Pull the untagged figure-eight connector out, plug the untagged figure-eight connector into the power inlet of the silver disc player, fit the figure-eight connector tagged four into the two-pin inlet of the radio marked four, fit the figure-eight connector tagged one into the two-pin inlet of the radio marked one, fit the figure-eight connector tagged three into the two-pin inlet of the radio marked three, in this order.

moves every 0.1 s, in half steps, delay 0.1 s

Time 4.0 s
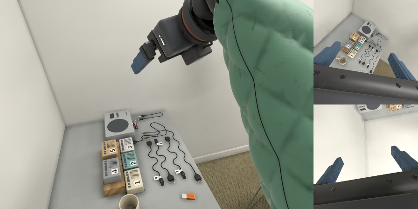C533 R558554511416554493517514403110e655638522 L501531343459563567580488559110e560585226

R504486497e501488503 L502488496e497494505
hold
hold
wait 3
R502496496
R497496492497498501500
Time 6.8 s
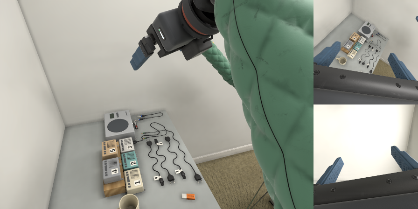C533 R517543465434462435555417492110e650644515 L501529343459563567580488559110e560584226

R433538513426496474500e485514486
R428552518428500471500e486512484
R426572519430502465500e486512484
R428590518433504464500e487512487
R430608514435506461500e486510488
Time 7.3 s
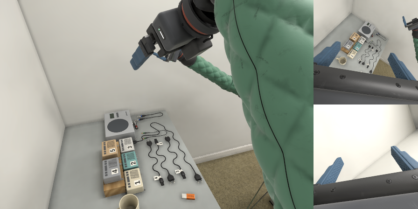C533 R497558470422448466531420551110e649648512 L501529343459563567580488559110e560584226

R432626511437508455500
R442632505443510458500
R453640499447510458500
R462648492451510455500
R474644489457512456500e485500499
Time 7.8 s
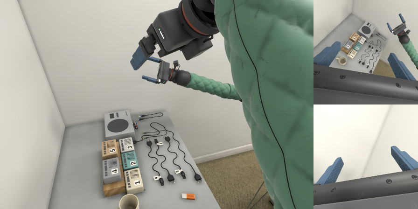C533 R481595472404473496510451587110e648651507 L501529343459563567580488559110e560584226

R486644484461512456500e485500499
R495638479467512459500e484502496
R503626477472512462500e484502496
R510614476475510465500e484500496
R516604477479510467500e487502496
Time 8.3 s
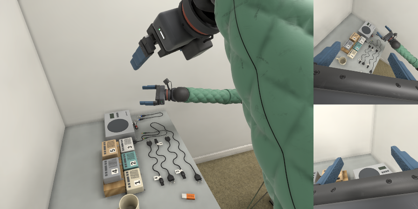C533 R478634467401512510507479597110e648653506 L501529343459563567580488559110e560584226

R518588478483508471500e485502495
R520576479487506476500e485502495
R517558484489506481500e486502497
R516546486492504485500e486502497
R512528490496504489500e487502496
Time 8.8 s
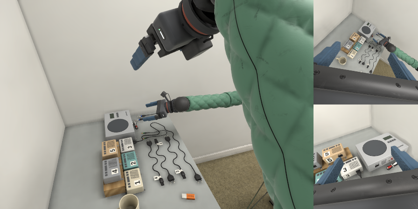C533 R482656462408536514511491599110e648653505 L501529343459563567580488559110e559584226

R507512495498502495500
hold
hold
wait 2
R504496497
R504494496
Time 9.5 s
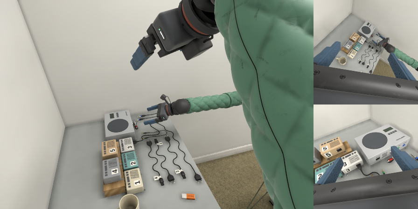C533 R483659461409539514512492599110e647653505 L501529343459563567580488559110e560584226

R504492497
hold
hold
hold
R496506496499496493460
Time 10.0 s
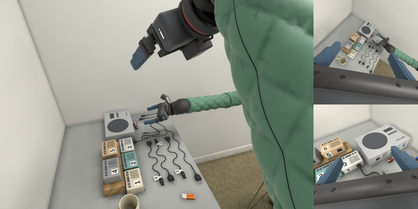C533 R483658461409539514512492599110e647653505 L501529343459563567580488559110e559584226

R490518493500494487460
R482528491499490479460
R477538488498486472460
R473542491498484468460
R477544488498484468470
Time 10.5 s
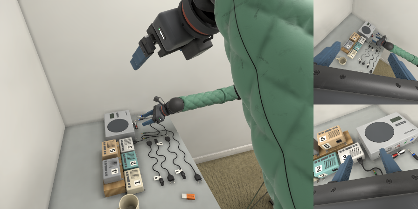C533 R477668459419558505500491600041e635644513 L500529343459563567580488559110e559584226

R477544488498482468500
R480544490498482468500
R482544491498484468500
R485546490499484466500
R486544488498484468500
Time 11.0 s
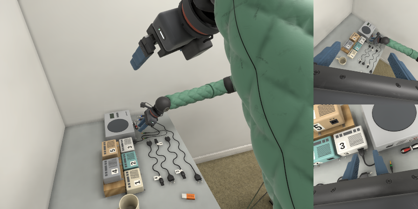C533 R471682456440580493482495598032e619636515 L501529343459563567580488559110e560584226

R487540491498484472500
R494528495499488479500
R497516496500494487500
R501506498499498493500 L505496498
R504498497
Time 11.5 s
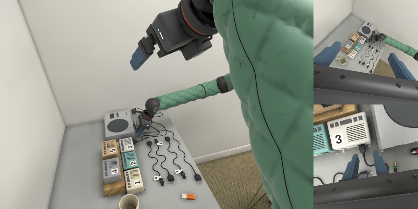C533 R468690455456589487473500596032e610634512 L500529343459563567580488559110e560584226

hold
hold
hold
hold
R501498498
R502498501
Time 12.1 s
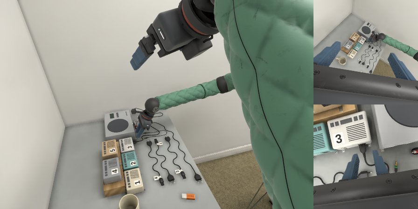C533 R468690455456589487473500596032e610634512 L500529343459563567580488559110e560584226

hold
R503496499
hold
hold
R499510493
R495524488
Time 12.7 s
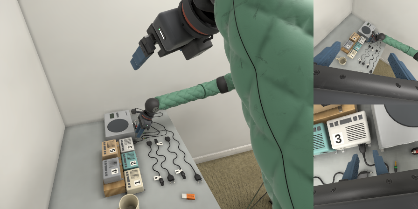C533 R468691455456589487473500596032e609635512 L501529343459563567580488559110e560584226

R493536483
R490538484
R490532488
R491522491
R494516495
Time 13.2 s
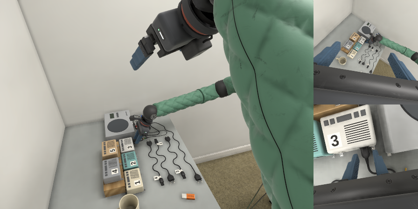C533 R465701452456589487473501596032e607639506 L500530343459563567580488559110e559584226

R494512495
R497506496
hold
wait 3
R501494498
hold
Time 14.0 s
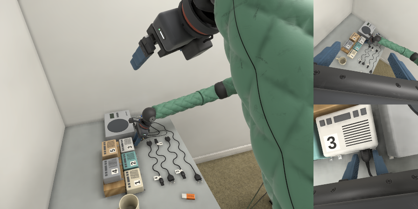C533 R464703451456589487473500596032e606640504 L501529343459563567580488559110e560584226

hold
hold
R503496499502500501468
hold
hold
hold
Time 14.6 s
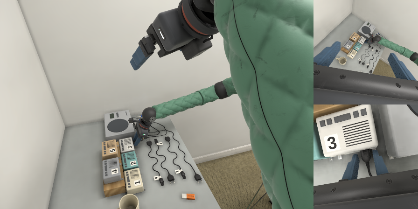C533 R464703451456589488473500596022e606640505 L501529343459563567580488559110e559584226

hold
hold
R507496499
R515496501
R523496503
R533496505499500497500
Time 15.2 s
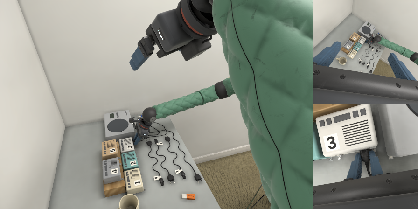C533 R464703451455588488473499596019e608640505 L500530343459563567580488559110e560584226

R537494507 L508494497
R533494505
R518496504e493496501
R506500501
hold
